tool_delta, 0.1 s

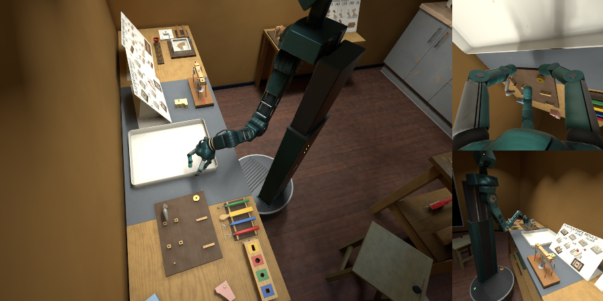R -86 959 561, -40 85 -35, 83 17 -52, 46, tips 0 -31 152, 27 15 152, -27 16 153. Base. Camera 1863, 5 82 57, 100 -6 0

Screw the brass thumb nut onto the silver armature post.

R471528524485519458501t500500500i500501500m500500500 B500500500
